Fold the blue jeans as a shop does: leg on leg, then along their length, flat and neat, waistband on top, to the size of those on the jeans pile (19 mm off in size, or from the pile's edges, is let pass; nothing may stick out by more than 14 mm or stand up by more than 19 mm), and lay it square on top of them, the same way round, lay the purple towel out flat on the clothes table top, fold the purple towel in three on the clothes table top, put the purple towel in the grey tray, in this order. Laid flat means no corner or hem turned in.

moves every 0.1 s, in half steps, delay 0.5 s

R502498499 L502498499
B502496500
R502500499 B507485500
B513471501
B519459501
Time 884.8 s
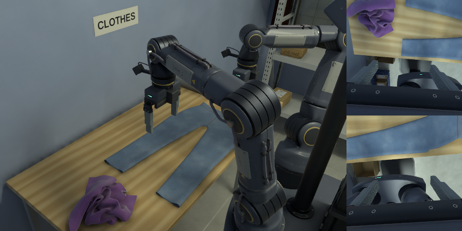C534 R568636489500600500560501580110e646578496 L499631440500600500560500580110e544577377

B522452501
L501500502 B523449501
B523451501
B519460500
B514470500
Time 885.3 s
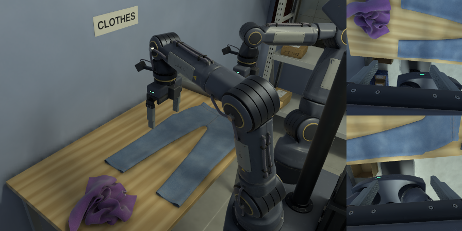C534 R570636498500600500559500580110e648578503 L501631449500600500560500580110e545577383

B506486500
hold
hold
hold
hold
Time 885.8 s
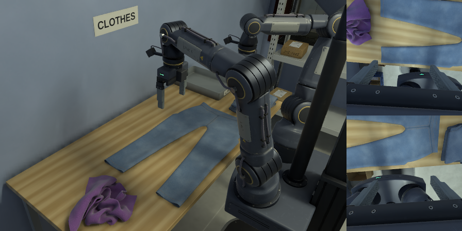C534 R575637525500600499559501581110e653578530 L506631476500600499559501580110e551577410

hold
hold
R506502504500494500497 L501504488500506500497
R510506511500488500500 L501510479500512500494
R512508514500484500500 L500512473501516502500
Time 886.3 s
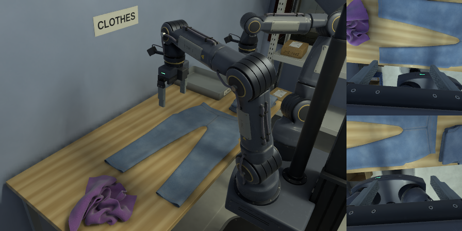C534 R576636526500600500559500581110e654578534 L506631477500600500559500580110e552577414

R513510516501482502500 L501514470501520502493
R514514518503478501493 L500518466500522500500
R515516520502478499489 L500520464500522500495
R513518520500476500500 L500522464501524502500
R514520522500474500495 L501526463499526503496
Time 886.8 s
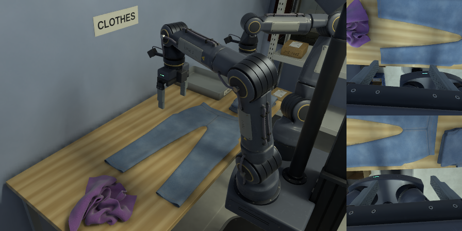C534 R577638528500600499554501584110e654578534 L506633475500600500564500577104e553577413

R515524521502474499500 L501528463498526501500
R515526521503472501495 L500530462500528500494
R515530521501470502500 L500534460501530502500
R515532521501470502494 L502536461501530502495
R515536521502468499500 L502540461500532500500
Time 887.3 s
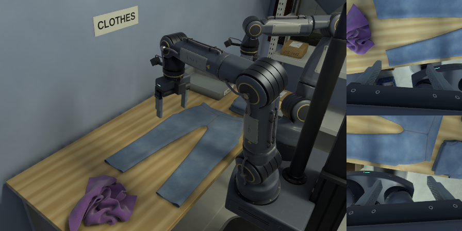C534 R580642533499600500536500593091e658579534 L506638466499600500579501562091e557578407

R515538521502468499495 L502542461498532501494
R515540520500468500500 L503544462499532503500
R513542520501466502494 L506546463501534502495
R512542519503466501500 L507548465501534502500
R511544517503466501494 L508548467501534502494
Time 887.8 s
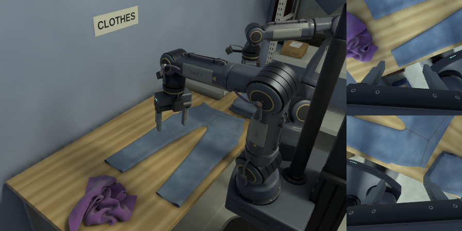C534 R583650540499600501509499600080e661580533 L506648456499600501593501538080e562578402

R512546514500468500500 L509548469499532503500
R512546514500468500495 L509550470498532501495
R509546513503468501500 L510550475500532500500
R508546512503468501495 L510548477501532502495
R507546510500470500500 L510548477501530502500
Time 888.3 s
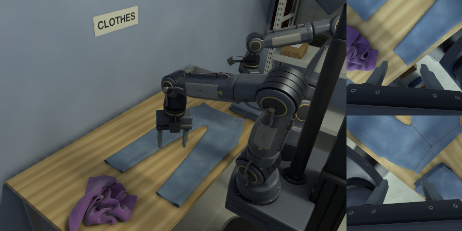C534 R586661545498600502478498598063e661580533 L507660446498600501600502508064e566579398

R506544508500472500500 L511546478499528503497
R506544508503472501500 L511546481498528501500
R505544506503474501495 L510546484498526501497
R505546506501476502500 L511548486501524502500
R505546504500478500500 L511546487501524502500
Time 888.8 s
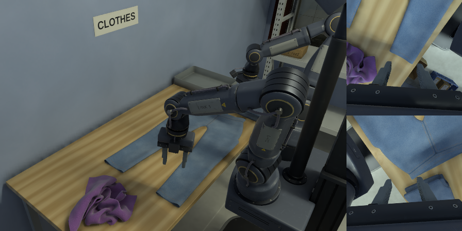C534 R589674549497600502450497587053e658579533 L509674439497600502597503478053e567579398

R502542504502480499500 L510540488498522501500
R504542503502480499496 L508540489498520501497
R504536503501482502500 L509536491501516502500
R503530501501486502500 L508530494501514502500
R503518501500492500500 L506518495
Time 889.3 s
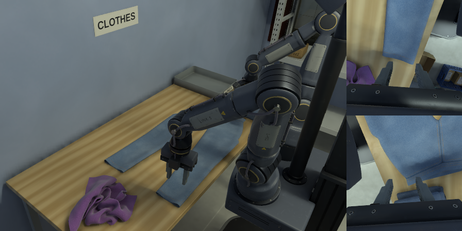C534 R590687551497600502431496572048e650577534 L512687435497600503589504455047e565578400

hold
L502498499500500500500
hold
hold
hold
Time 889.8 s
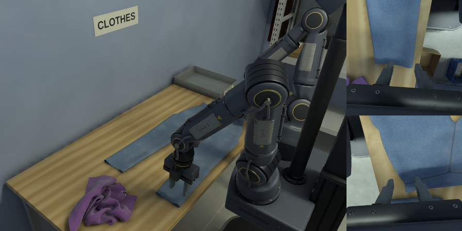C534 R590697551496600503420496560044e639577536 L514697433496600503580505441044e559578405

hold
R502498499
hold
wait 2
R502508499 L502508499
R502516499 L502518499
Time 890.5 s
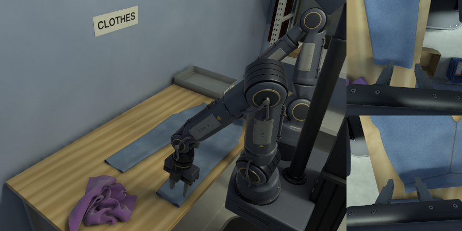C534 R590697552497600502420496560044e638577537 L514697433496600503580505441044e558578405

R500524500 L500524500
R500528500 L500528500
R502530499501498502500 L502530499
R502528499 L502528499
R502524499e460504505 L502524499
R502520499e465504502 L502518499
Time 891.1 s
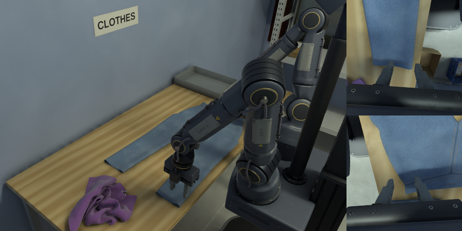C534 R590699551497600502420496560044e637577537 L514699433496600503580505440044e556578407

R502510499e480504501 L502510499
Re494502501
hold
R502500499
hold
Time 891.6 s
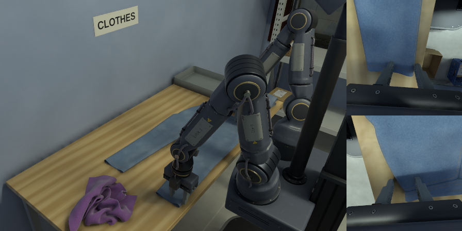C534 R590706552496600503420495559044e626578540 L514706433497600503580504441044e548579413

R500502500 L502500499
L502502499
R502502499 L502504499
R502504499 L502504499
R502504499
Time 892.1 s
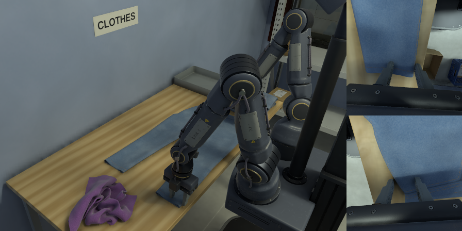C534 R590708551496600503419495559044e624578540 L514708433496600503580505441044e546579414

R502504499 L502502499
R502504499 L502504499
hold
hold
hold
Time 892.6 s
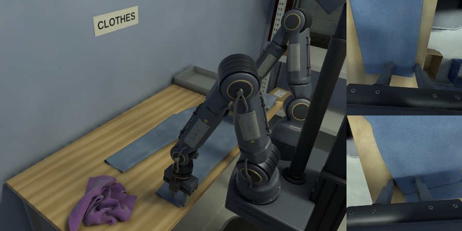C534 R590709552496600503419495559044e623579540 L514709433497600503580505441044e545579415

R502502499499500498493 L502504499500500500493
hold
R502504499
R502504499500500500504 L502502499
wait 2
R504502498499500498495 L500502500500500500495
